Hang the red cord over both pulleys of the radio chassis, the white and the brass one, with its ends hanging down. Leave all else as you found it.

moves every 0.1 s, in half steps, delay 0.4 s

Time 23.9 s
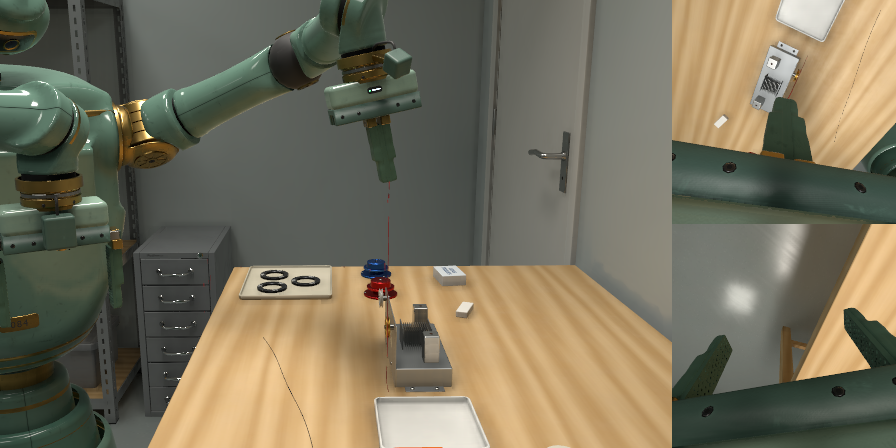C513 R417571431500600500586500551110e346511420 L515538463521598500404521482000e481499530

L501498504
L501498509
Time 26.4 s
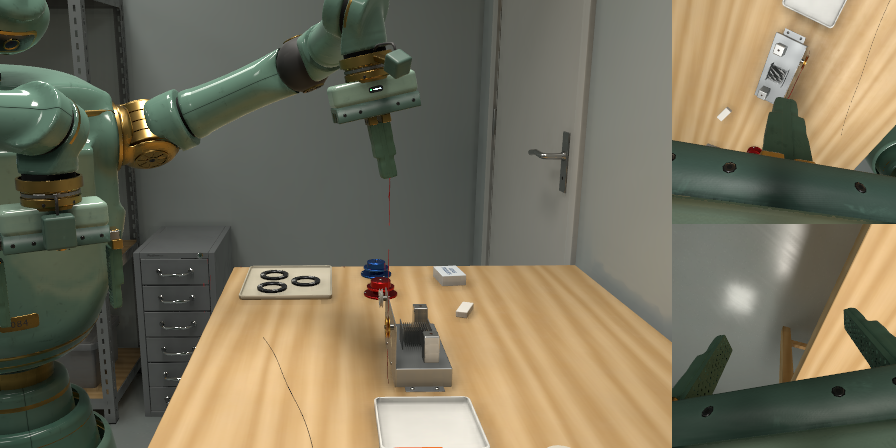C513 R417571431500600500586500551110e346511420 L516538471521598500404520482000e483500539

hold
hold
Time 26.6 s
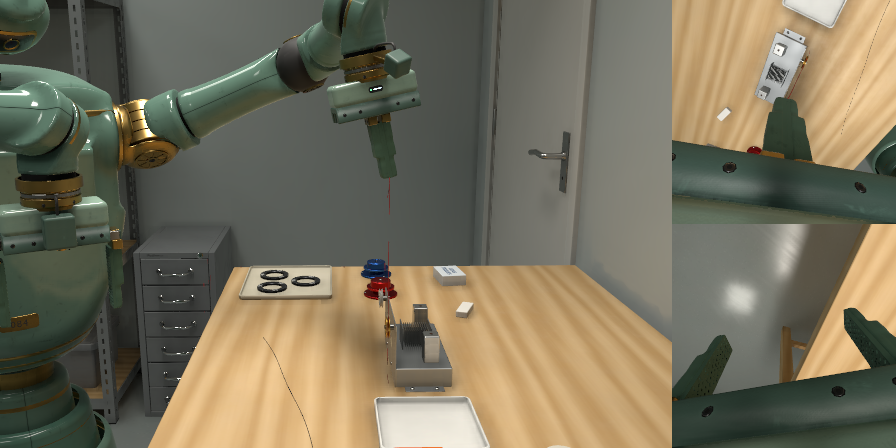C513 R417571431500600500586500551110e346511420 L516538471521598500404520482000e483500539

hold
hold
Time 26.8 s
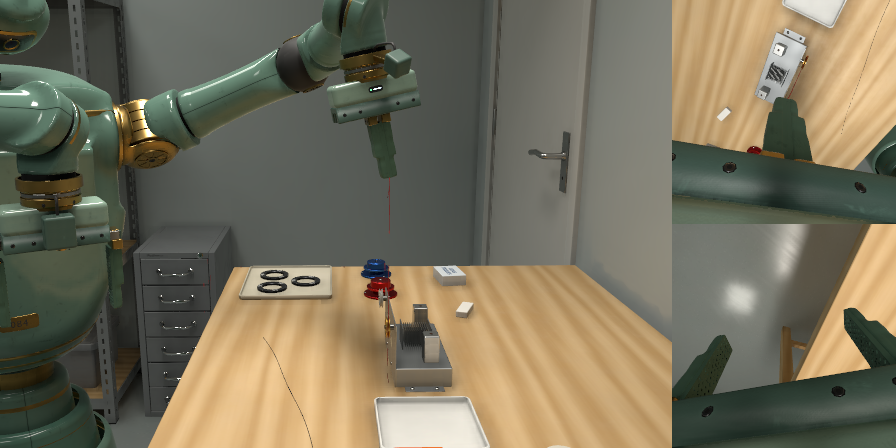C513 R417571431500600500586500551110e346511420 L516538471521598500404520482000e483500539

hold
L498500518
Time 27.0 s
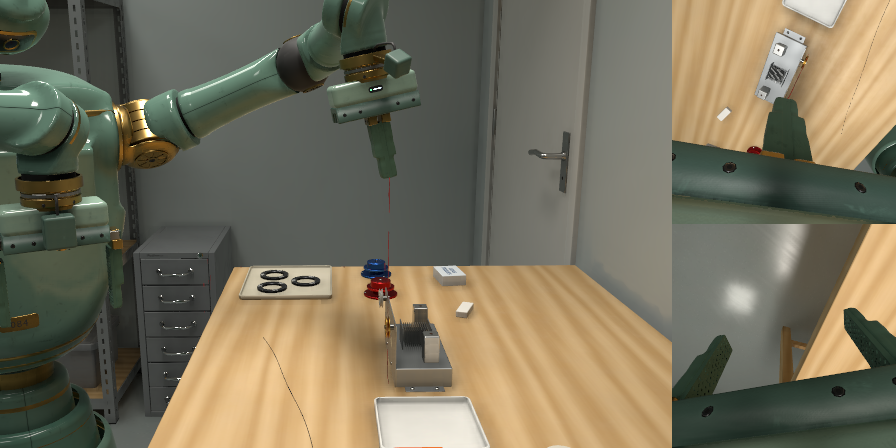C513 R417571431500600500586500551110e346511420 L516538471521598500404520482000e483500539

L498504537
L498508559496500501500
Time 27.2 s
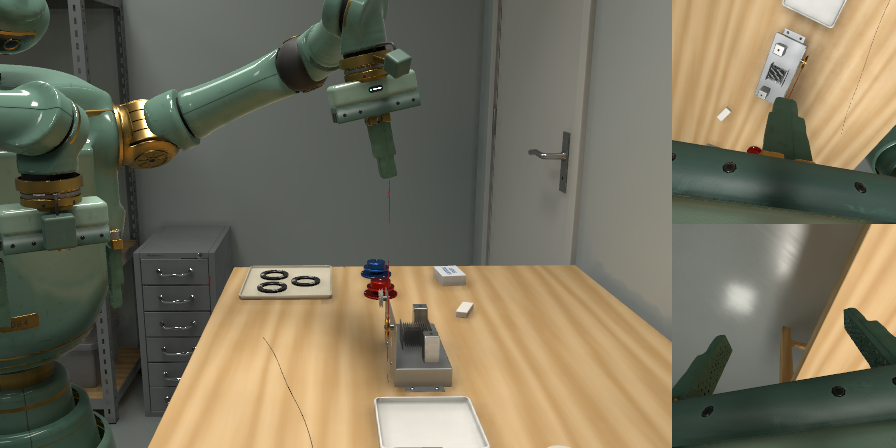C513 R417571431500600500586500551110e346511420 L516538471521598500404520482000e483500539

L498516573493500500500
L499526582491498501500
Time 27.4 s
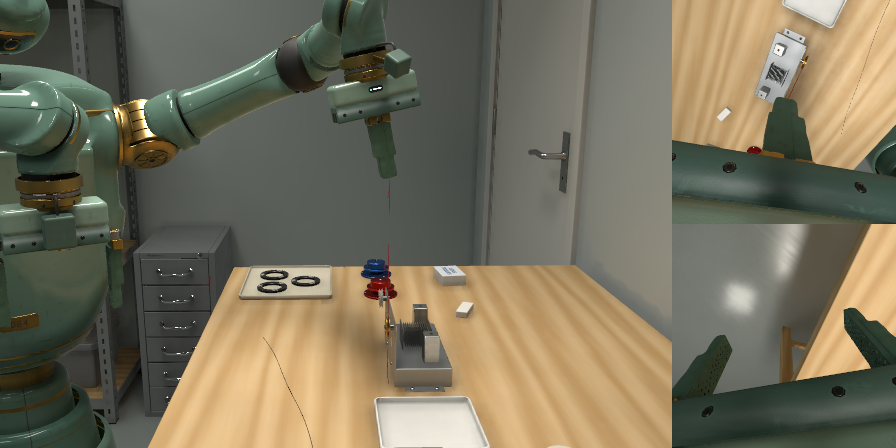C513 R417571431500600500586500551110e346511420 L516538471521598500404520482000e483500540

L498538588491498501500
L499550585488498501500
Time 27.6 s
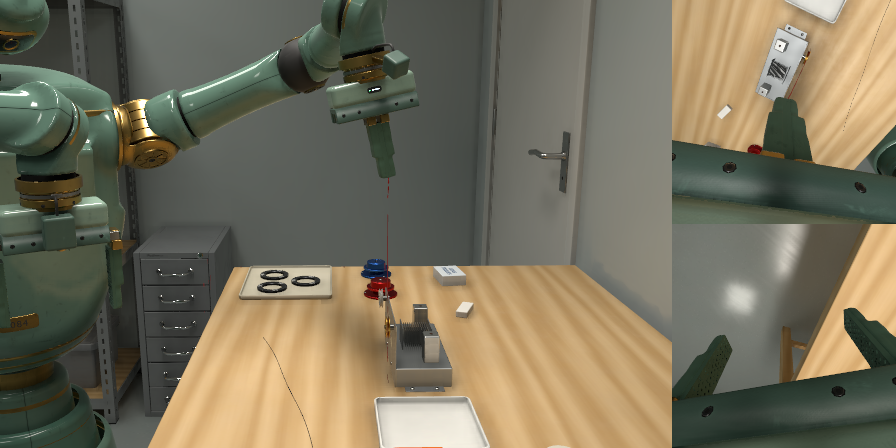C513 R417571431500600500586500551110e346511420 L515539476521598500404521482000e484502547

L499560578488500501500
L499568570489500502500
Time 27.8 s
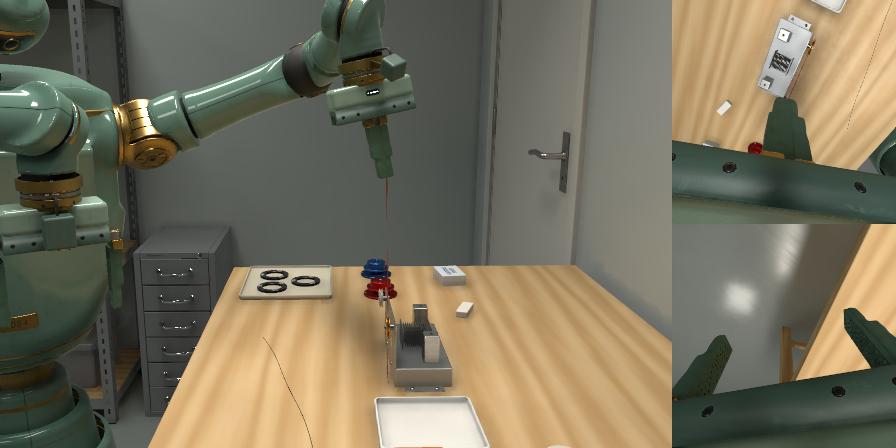C513 R417571431500600500586500551110e346511420 L515541485521598496404520482000e486506557

L498574562491498501500
L498574547493498500500
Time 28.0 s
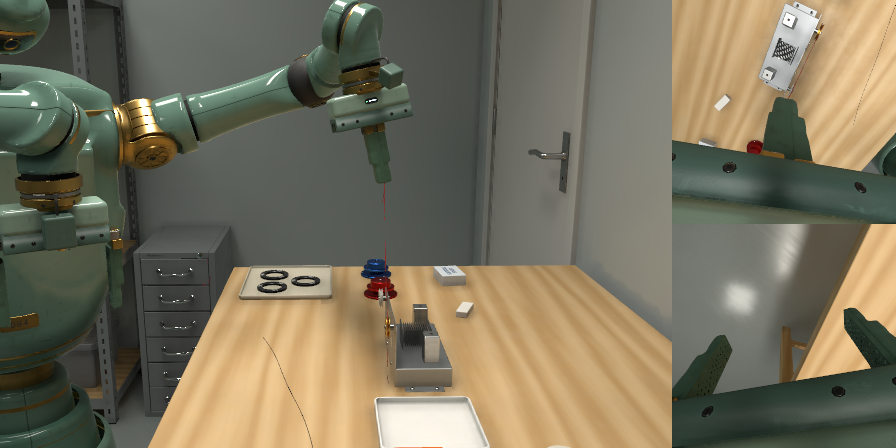C513 R417571431500600500586500551110e346511420 L515546494521597493404519480000e485514568

L499566534494500499500
L500550522496500501500
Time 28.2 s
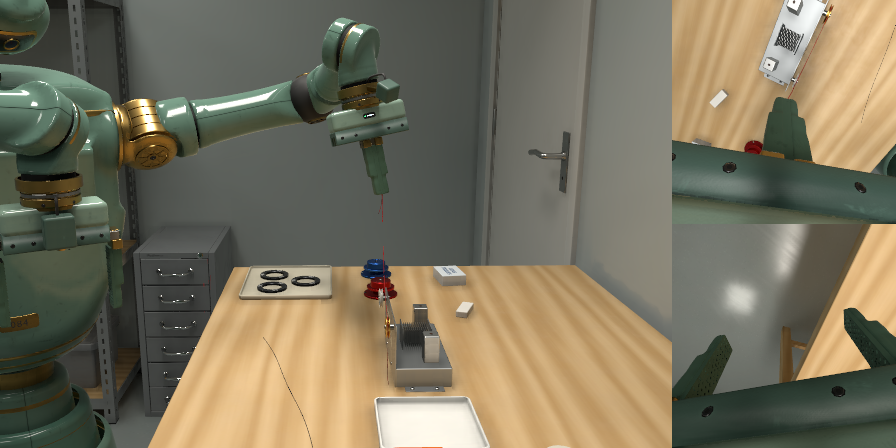C513 R417571431500600500586500551110e346511420 L515553502521597488404518479000e484522577

L499532513
L497516507
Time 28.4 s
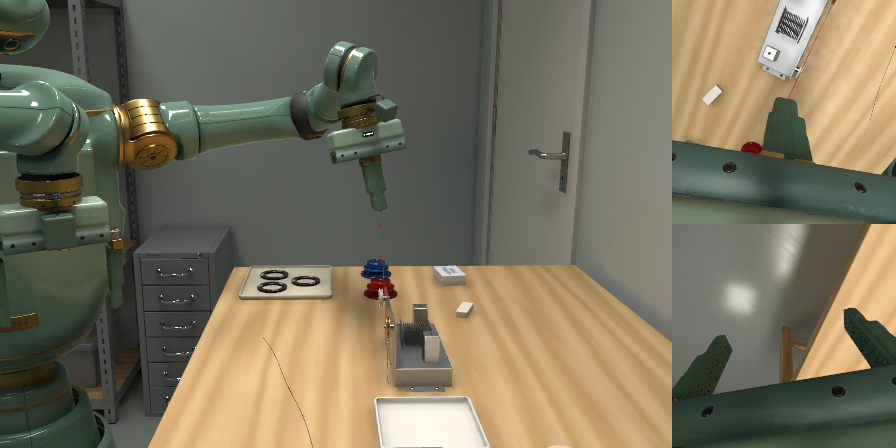C513 R417571431500600500586500551110e346511420 L515561508521597485404517478000e482530584

hold
hold
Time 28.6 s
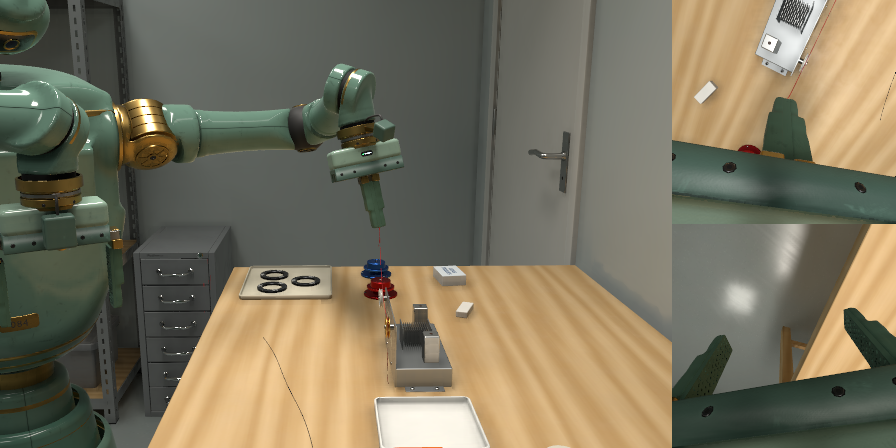C513 R417571431500600500586500551110e346511420 L515568511521596483404517478000e480534587

hold
hold
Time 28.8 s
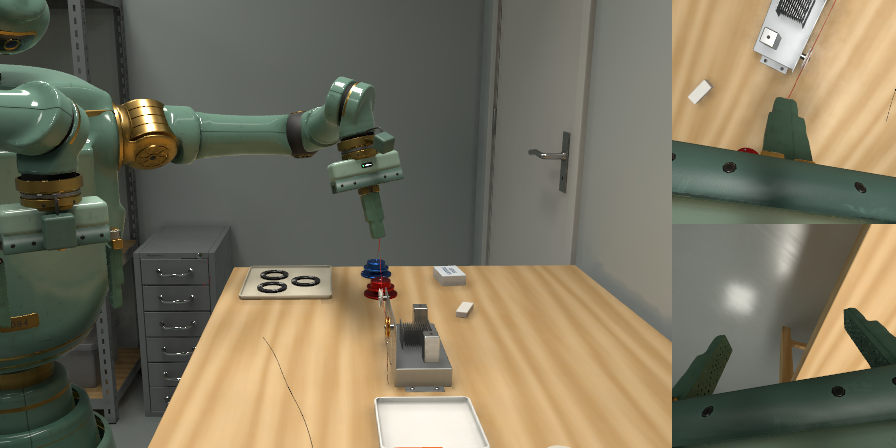C513 R417571431500600500586500551110e346511420 L515571512521596482404517478000e479535588

L501502502
L501504502
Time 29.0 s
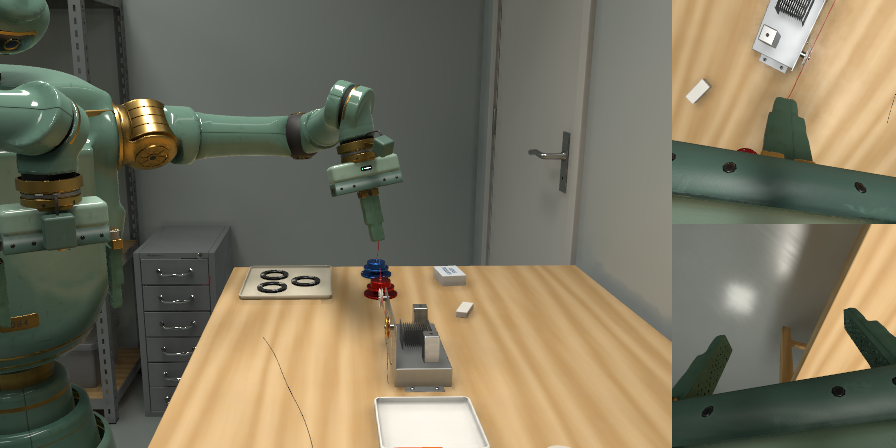C513 R417571431500600500586500551110e346511420 L515571512521596483404517478000e479535588

L501506502
L501506502
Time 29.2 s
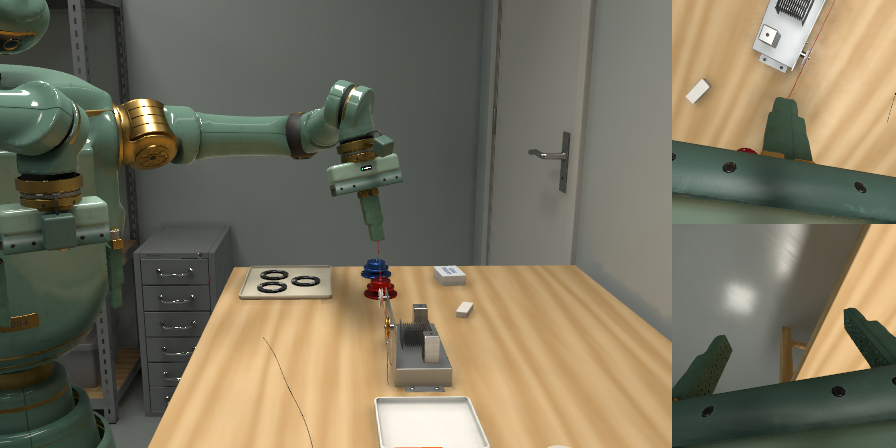C513 R417571431500600500586500551110e346511420 L515571512521596483404517478000e479535588

L501506502
hold
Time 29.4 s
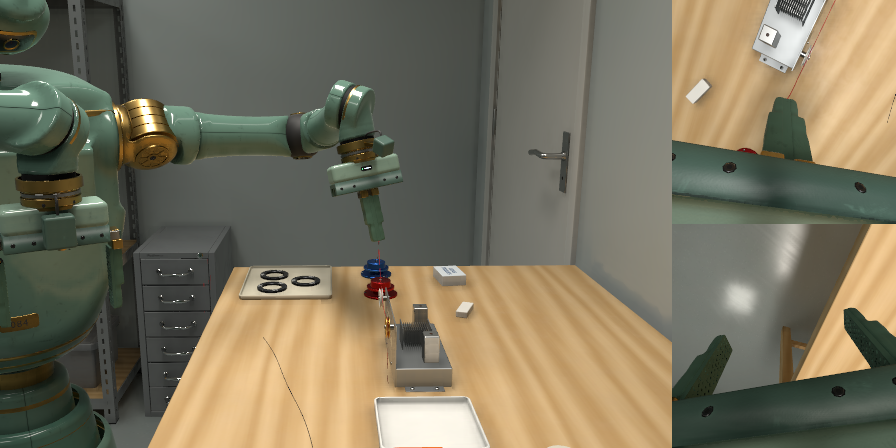C513 R417571431500600500586500551110e346511420 L515571512521596483404517478000e479535588

hold
hold
